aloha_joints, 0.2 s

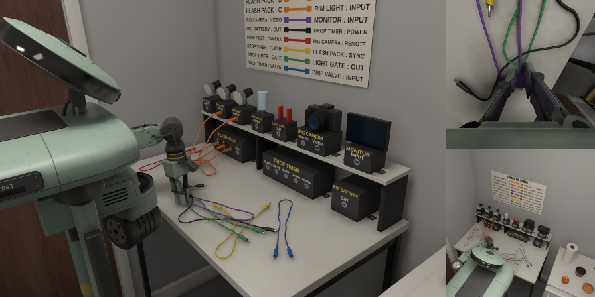R joints -111 99 69 134 -115 -96 -134, 466 198 23, 2 -6 -100, -95 -30 0, 16. Torso joints 573. Base. Camera 4 -787 630, 50 78 -37, 83 -56 -6
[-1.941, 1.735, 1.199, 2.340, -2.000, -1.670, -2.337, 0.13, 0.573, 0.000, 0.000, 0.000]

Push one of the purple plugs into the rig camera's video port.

[-1.936, 1.744, 1.180, 2.329, -2.019, -1.679, -2.338, 0.00, 0.573, 0.000, 0.000, 0.000]
